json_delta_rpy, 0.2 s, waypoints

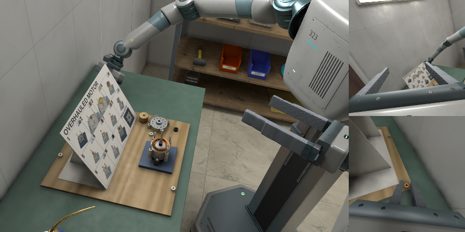R 693 -521 851, 56 34 -75, 52 -85 0, 25. L 460 187 1391, 48 -87 -7, -85 -45 -27, 128. Base. Camera 840 540 1783, -34 -65 -68, -93 35 13

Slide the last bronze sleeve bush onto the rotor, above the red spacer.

{"right": {"position": {"x": 0.5, "y": 0.5, "z": 0.5}, "rotation": {"roll": 0.1, "pitch": 0.0, "yaw": 0.0}, "grip": 0.00}, "left": {"position": {"x": 0.1, "y": -0.1, "z": 0.0}, "rotation": {"roll": -0.1, "pitch": -0.1, "yaw": 0.0}}, "base": {"forward": -0.1, "left": 0.1, "turn_left": 0.0}}
